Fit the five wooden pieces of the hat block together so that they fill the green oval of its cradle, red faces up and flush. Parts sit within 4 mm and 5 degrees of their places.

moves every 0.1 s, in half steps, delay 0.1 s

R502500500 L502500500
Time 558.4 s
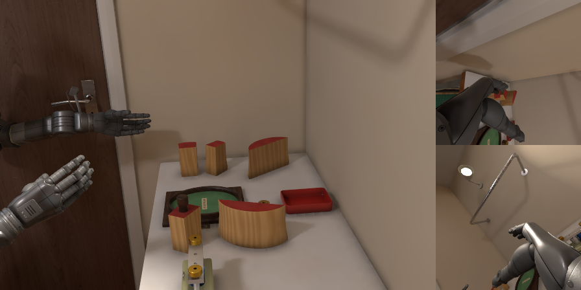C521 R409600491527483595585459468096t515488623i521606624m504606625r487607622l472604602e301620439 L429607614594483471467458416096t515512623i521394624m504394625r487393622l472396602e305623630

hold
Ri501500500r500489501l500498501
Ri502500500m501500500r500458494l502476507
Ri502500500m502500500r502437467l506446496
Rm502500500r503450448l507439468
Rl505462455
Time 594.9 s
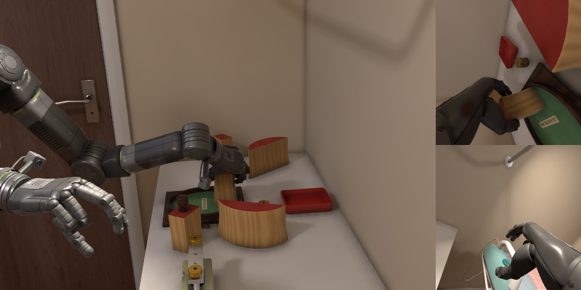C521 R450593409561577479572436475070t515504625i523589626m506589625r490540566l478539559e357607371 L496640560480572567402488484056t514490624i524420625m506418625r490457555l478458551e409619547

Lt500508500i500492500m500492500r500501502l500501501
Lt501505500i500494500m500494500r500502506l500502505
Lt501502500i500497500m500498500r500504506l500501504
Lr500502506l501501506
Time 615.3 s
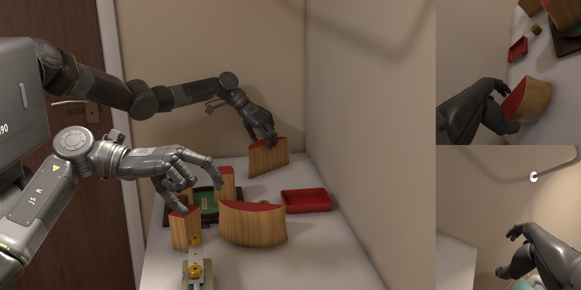C521 R485593440563577488575436486070t515504625i523589626m506589625r490540566l478539559e399607387 L527640623532593517440505580065t515493624i524413625m506413625r490460566l479461560e435590597

L500504498
hold
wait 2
Lt500494500i500505500m500505500
hold
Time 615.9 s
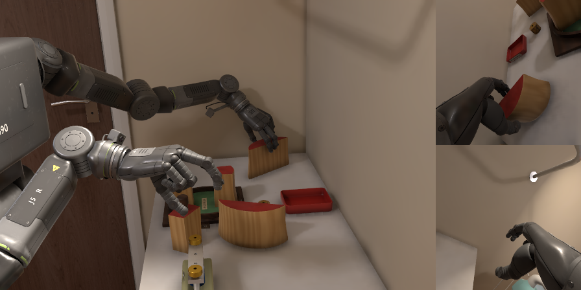C521 R485593440563577488575436486070t515504625i523589626m506589625r490540566l478539559e399607387 L527641623532593517440505580064t515493624i524414625m506413625r490460566l479461560e435590597

Lt500494500i500505500m500505500
Lt500495500i500505500m500505500
Li500505500m500505500
Lt500496500i500505500m500505500
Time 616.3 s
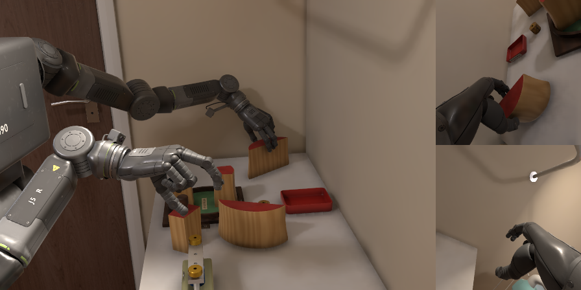C521 R485593440563577488575436486070t515504625i523589626m506589625r490540566l478539559e399607387 L527641623532593517440505580050t515486624i524421625m506420625r490460566l479461560e435590597

Lt500501500i500505500m500505500
Li500505500m500505500
Lt501493499i500503499m500503499
Lt502474495i499509498m500509497r500499498l500500498
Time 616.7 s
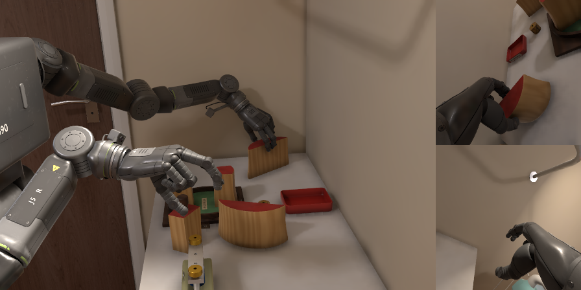C521 R485593440563577488575436486070t515504625i523589626m506589625r490540566l478539559e399607387 L527641623532593517440505580046t515487624i524426626m506425626r490460566l479461560e435590597

Lt504459488i498516496m500515494r500500497
Lt504458486i498519495m499518493r500500497l501500497
L498488498t504458486i498522495m499521493r500500497
L498476498r500500497l501499497
